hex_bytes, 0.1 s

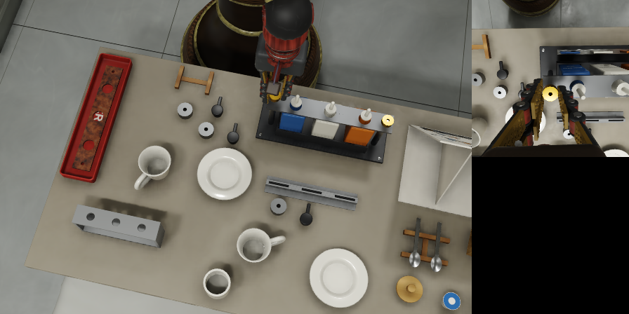R 88 1055 535, 0 100 0, 98 0 -18, 22. Camera 1221, 0 94 34, 100 0 0

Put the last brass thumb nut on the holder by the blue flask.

8047FE822800800800DF5
